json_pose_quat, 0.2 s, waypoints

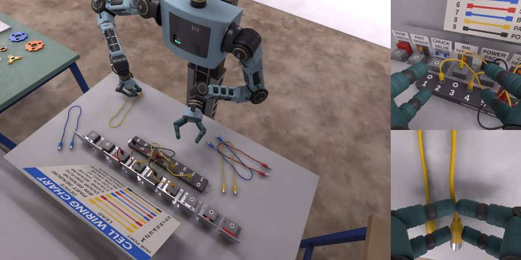R 275 -269 12, -1 6 -100, 20 -98 -6, 0, tips 19 -7 108, 19 8 107, -19 13 108, -19 -12 108. L 428 203 183, 88 31 -35, 33 -94 0, 64, tips 19 40 123, 19 -40 123, -19 -40 124, -19 40 124. Base. Camera 807 419 930, -49 -24 -84, -52 85 6
{"right": {"position": [0.275, -0.269, 0.012], "rotation": [0.030, -0.994, -0.101, 0.001], "gripper": 0.000, "thumb": [0.019, -0.007, 0.108], "index": [0.019, 0.008, 0.107], "middle": [-0.019, 0.013, 0.108], "ring": [-0.019, -0.012, 0.108]}, "left": {"position": [0.428, 0.203, 0.183], "rotation": [0.096, -0.809, -0.140, -0.563], "gripper": 0.064, "thumb": [0.019, 0.040, 0.123], "index": [0.019, -0.040, 0.123], "middle": [-0.019, -0.040, 0.124], "ring": [-0.019, 0.040, 0.124]}, "base": [0.000, 0.000, 0.000]}

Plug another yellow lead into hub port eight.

{"right": {"position": [0.298, -0.196, 0.044], "rotation": [0.254, -0.960, -0.115, -0.024], "thumb": [0.019, 0.002, 0.100], "index": [0.019, -0.007, 0.095], "middle": [-0.019, -0.002, 0.095], "ring": [-0.019, 0.003, 0.095]}, "left": {"rotation": [0.094, -0.810, -0.136, -0.562], "index": [0.019, -0.040, 0.124], "middle": [-0.019, -0.040, 0.123], "ring": [-0.019, 0.040, 0.123]}, "base": [0.000, 0.001, 0.001]}
